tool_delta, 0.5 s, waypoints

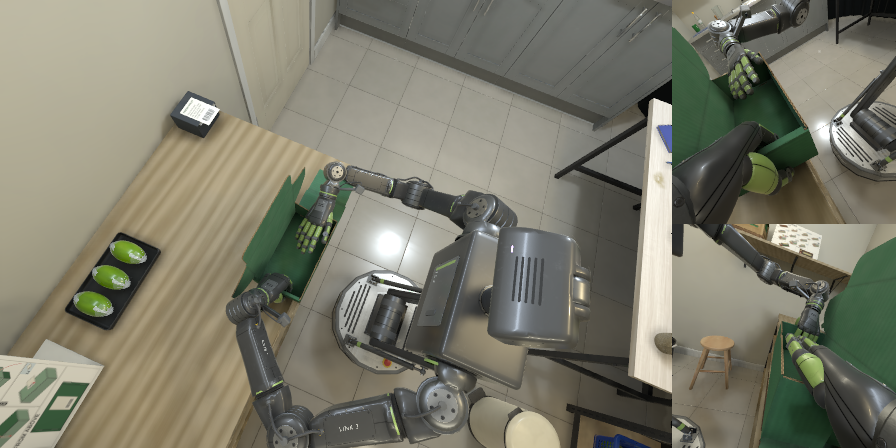R 48 1006 287, 10 83 -56, -55 -42 -72, 28, tips 51 105 74, 27 143 97, 4 153 102, -18 144 98, -40 123 85. L -75 1011 98, 14 97 -19, -42 -11 -90, 7, tips 15 -40 123, 21 -60 125, 3 -63 125, -13 -61 121, -27 -64 109. Base. Camera 1885, 8 94 32, 100 -9 0

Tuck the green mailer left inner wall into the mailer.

R498497507499503501500t499500500i500500500m501501499r500500500l500500500 L496504499505489502493t499495499i499510496m500501500r500502499l500500500
